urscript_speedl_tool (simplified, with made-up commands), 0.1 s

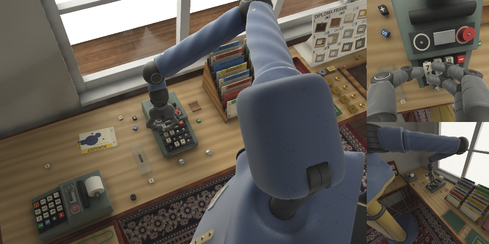R -46 1254 778, 7 100 1, 98 -7 20, 8, tips 0 -18 159, 15 15 161, -15 8 159. Base. Camera 1357, 3 84 54, 100 -3 0

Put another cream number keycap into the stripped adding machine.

speedl(in_tool([-0.006, 0.000, 0.010, 0.00, -0.01, -0.09]), a=5)
rq_move(255)
set_thumb([0.000, 0.000, 0.000])
set_index([0.000, 0.000, 0.000])
set_middle([0.000, 0.000, 0.000])
set_base([0.000, 0.000, 0.00])
